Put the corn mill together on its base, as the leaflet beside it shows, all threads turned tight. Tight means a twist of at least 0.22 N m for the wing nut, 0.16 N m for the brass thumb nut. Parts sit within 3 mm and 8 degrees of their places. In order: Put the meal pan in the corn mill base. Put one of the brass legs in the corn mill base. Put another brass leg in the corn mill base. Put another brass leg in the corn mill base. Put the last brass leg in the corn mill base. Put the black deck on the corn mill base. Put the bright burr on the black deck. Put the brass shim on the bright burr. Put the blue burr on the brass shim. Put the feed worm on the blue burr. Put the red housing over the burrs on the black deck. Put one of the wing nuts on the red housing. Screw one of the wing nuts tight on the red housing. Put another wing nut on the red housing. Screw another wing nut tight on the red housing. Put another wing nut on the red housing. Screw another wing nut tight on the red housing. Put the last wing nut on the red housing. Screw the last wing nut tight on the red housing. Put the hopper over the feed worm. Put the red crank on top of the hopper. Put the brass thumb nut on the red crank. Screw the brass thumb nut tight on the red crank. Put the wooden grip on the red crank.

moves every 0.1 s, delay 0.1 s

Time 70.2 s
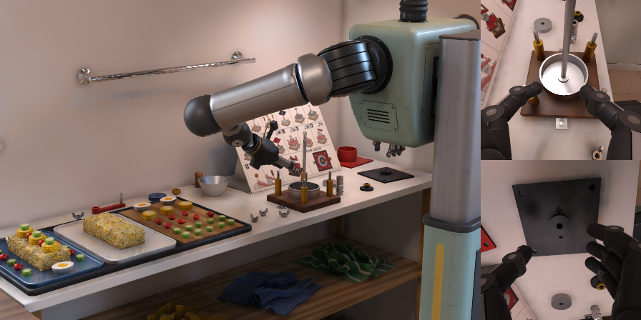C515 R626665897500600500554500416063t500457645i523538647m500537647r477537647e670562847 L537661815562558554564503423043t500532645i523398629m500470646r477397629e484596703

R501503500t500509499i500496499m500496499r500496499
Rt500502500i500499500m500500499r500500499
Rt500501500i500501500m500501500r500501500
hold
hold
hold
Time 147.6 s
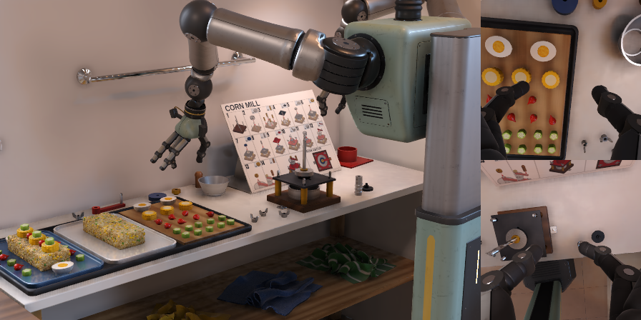C515 R573622849484597520578500562042t500469645i523602629m500529647r477600632e651531856 L465652803483596520576500565073t500546645i523398629m500455646r477397629e482543724

L496499475500498500500 B511489492
L496499476500498500500 B511489493
L496499475500498500500 B511488493
L497500477 B511489493
L497499478500499500500 B510489493
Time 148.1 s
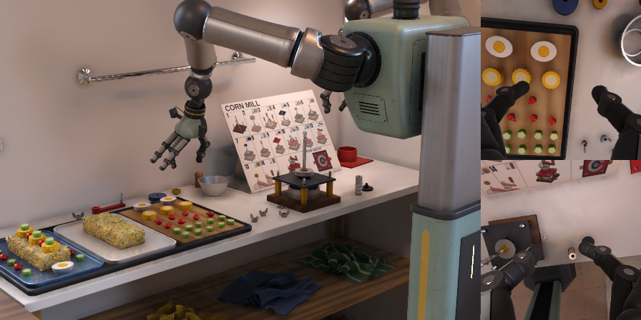C515 R577621859485597520580500560042t500469645i523602629m500529647r477600632e655531864 L465652803483596520576500565073t500546645i523398629m500455646r477397629e478542724

L496499478500499500500 B510490493
L497499479499499500500 B509491494
L498499482499499500500 B509492495
L497500483500498500500 B508492495
L497499485 B507493496
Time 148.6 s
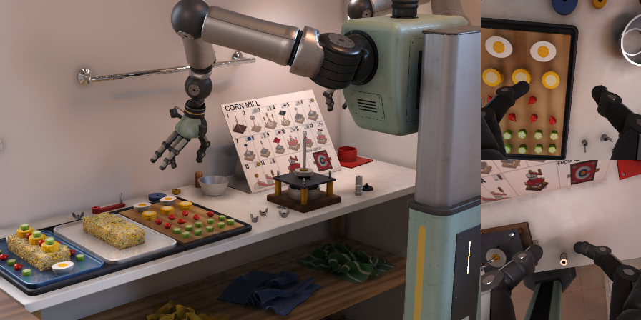C515 R581621867485597521582500558042t500469645i523602629m500529647r477600632e659531870 L465652803483597519576500565073t500546645i523398629m500455646r477397629e476542725

L498499488 B506494496
L500499490 B505495497
L500499492 B503496498
L499499494 B502497498
L500499496500499500500
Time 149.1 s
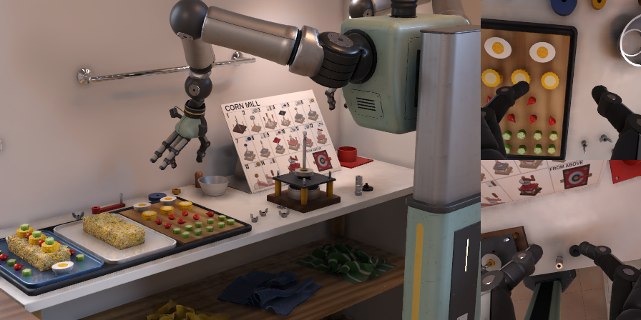C515 R583621872485597521582500557042t500469645i523602629m500529647r477600632e661531874 L465652804483597520576500565073t500546645i523398629m500455646r477397629e476542725

hold
hold
hold
hold
hold
R503512507496500497500 L493505509502500501500e497513505
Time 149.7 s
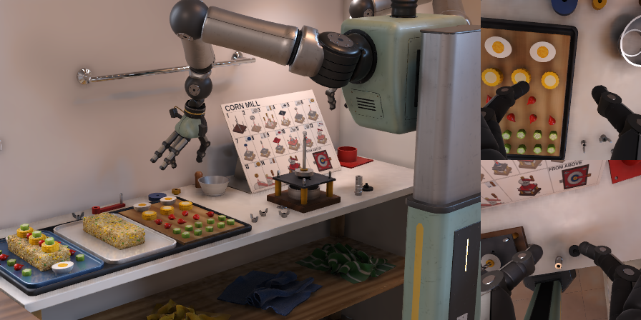C515 R583621872485597521582500557042t500469645i523602629m500529647r477600632e661531874 L465652804483597519576500566073t500546645i523398629m500455646r477397629e476543726

R505525516490501494500 L483511519503500503500e495525509
R506535523484502490500 L476517527505501505500e494534510
R506539527480502487500 L473519531507501506500e496532512
R507540526480502486500 L471520531509500507500
R506535522482502488500 L472519531509501508500
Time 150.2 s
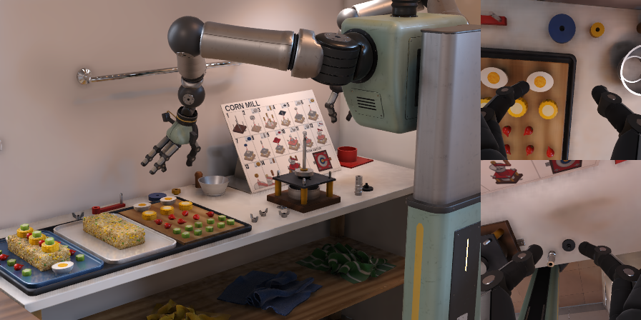C515 R585636881500600499584500555042t500469645i523602629m500529647r477600632e654538878 L455659815477594526576500565073t500546645i523398629m500455646r477397629e474555730

R506526517488501492500 L474517529508501508500
R505518512494501496500 L477515526507501506500
R503509505497501499500 L484510520505500504500
L490506513503500503500
R501499499 L494502507
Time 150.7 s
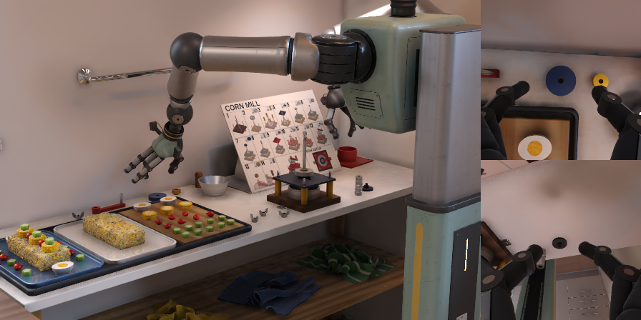C515 R588649889513596477585501553042t500469645i523602629m500529647r477600632e641546880 L441669831467587538577501564073t500546645i523398629m500455646r477397629e475565740

R501499500501500500500 L498501502
L499500500501500500500
R500499499 L500499500
hold
hold
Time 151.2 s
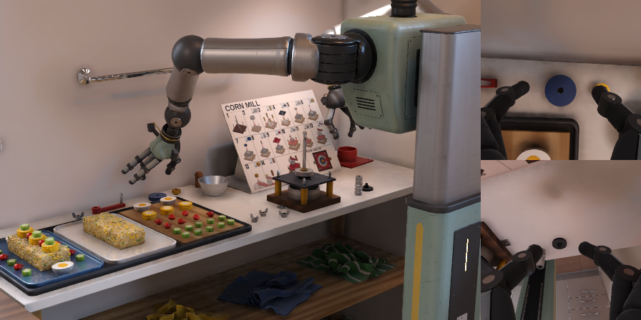C515 R588649889513597478585500553042t500469645i523602629m500529647r477600632e641546880 L440670832467586539577501564073t500546645i523398629m500455646r477397629e475566741

hold
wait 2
R502500499 L500499498
hold
L500498499
hold
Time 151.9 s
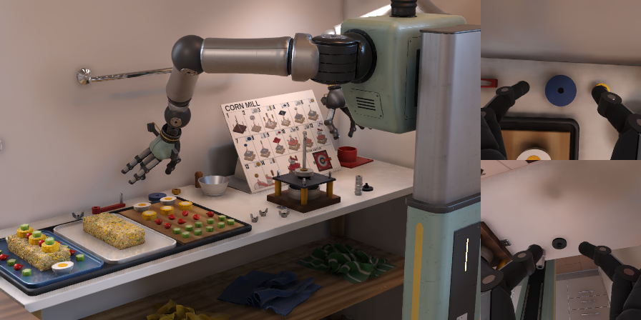C515 R588649889513597478585500553042t500469645i523602629m500529647r477600632e641546880 L440669832467586539577501564073t500546645i523398629m500455646r477397629e475566741

hold
L502513499
L503527498
L503532498
L502529499
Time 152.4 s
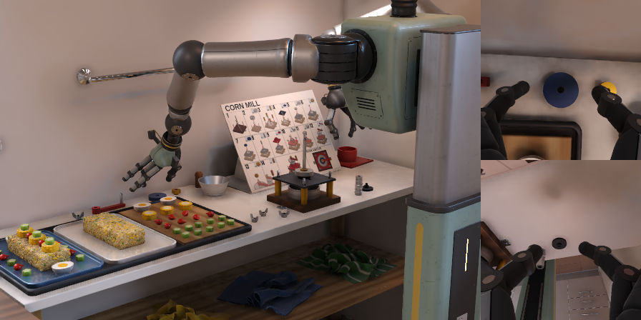C515 R588649889513597478585500553042t500469645i523602629m500529647r477600632e641546880 L440677832467586539577501564073t500546645i523398629m500455646r477397629e475569742

L502524499
L501518499
L501509499
hold
hold
